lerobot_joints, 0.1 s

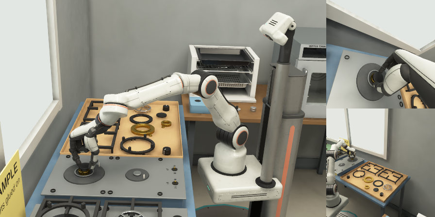R joints -29 31 65 -61 86 51, 728 236 894, 0 0 -100, 77 -64 0, 24, tips 21 35 176, 21 97 178, 9 64 89, -14 61 79, -31 60 72. Torso joints 289. Base. Camera 693 1607 1676, -17 -91 -38, -98 17 3
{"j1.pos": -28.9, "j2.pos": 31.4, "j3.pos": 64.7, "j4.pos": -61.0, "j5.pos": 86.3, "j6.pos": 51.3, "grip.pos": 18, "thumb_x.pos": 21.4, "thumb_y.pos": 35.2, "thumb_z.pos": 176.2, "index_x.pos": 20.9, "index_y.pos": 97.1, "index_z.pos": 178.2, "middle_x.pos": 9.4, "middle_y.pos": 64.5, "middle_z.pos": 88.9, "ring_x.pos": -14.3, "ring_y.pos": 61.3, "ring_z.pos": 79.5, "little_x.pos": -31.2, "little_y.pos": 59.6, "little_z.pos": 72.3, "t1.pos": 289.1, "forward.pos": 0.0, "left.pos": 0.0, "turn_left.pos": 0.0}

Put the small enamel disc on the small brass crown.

{"j1.pos": -28.7, "j2.pos": 31.7, "j3.pos": 64.5, "j4.pos": -60.9, "j5.pos": 86.1, "j6.pos": 51.4, "grip.pos": 6, "thumb_x.pos": 22.4, "thumb_y.pos": 46.5, "thumb_z.pos": 173.9, "index_x.pos": 22.5, "index_y.pos": 85.3, "index_z.pos": 175.8, "middle_x.pos": 9.4, "middle_y.pos": 63.8, "middle_z.pos": 89.7, "ring_x.pos": -14.6, "ring_y.pos": 61.7, "ring_z.pos": 79.1, "little_x.pos": -30.6, "little_y.pos": 59.6, "little_z.pos": 72.4, "t1.pos": 289.1, "forward.pos": -0.1, "left.pos": -0.1, "turn_left.pos": 0.0}
